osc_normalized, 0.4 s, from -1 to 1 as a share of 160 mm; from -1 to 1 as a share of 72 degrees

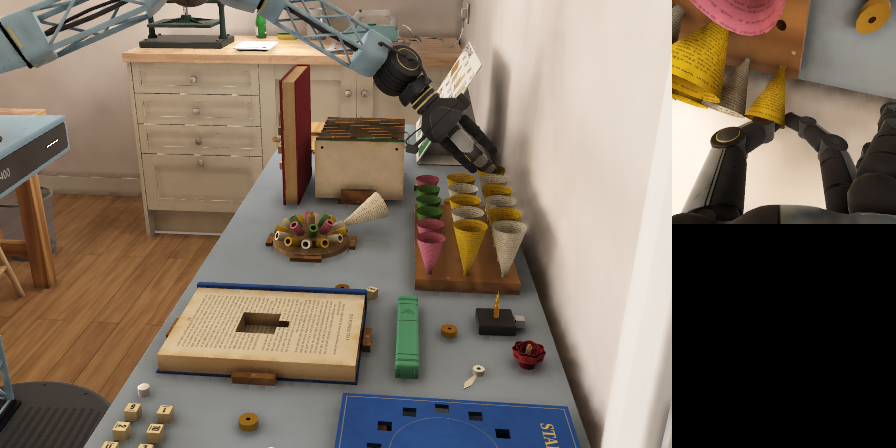R 1088 178 931, 69 -25 -68, 13 97 -22, 0, tips 0 -12 176, 30 123 159, 0 9 178, -30 123 158. Base. Camera 831 -1224 1379, -4 92 -38, 100 4 0

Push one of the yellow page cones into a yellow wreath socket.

[-0.048, 0.019, 0.256, -0.025, 0.061, 0.019, 1.00, 0.000, 0.011, -0.004, 0.000, -0.057, 0.045, 0.000, -0.017, -0.006, 0.000, -0.057, 0.043, 0.000, 0.000, 0.000]
